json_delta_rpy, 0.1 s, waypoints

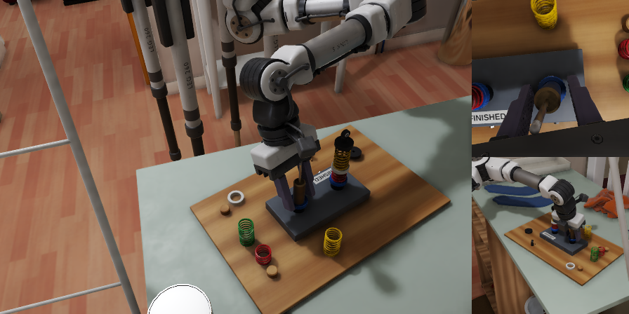R 690 -223 62, 37 2 -93, 7 -100 1, 40. Base. Camera 1026 -535 624, -61 35 -71, 56 83 -8

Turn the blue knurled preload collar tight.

{"arm": {"position": {"x": 0.0, "y": -0.1, "z": 0.2}, "rotation": {"roll": -0.1, "pitch": 0.3, "yaw": 32.1}}, "base": {"forward": 0.4, "left": -0.2, "turn_left": 0.0}}
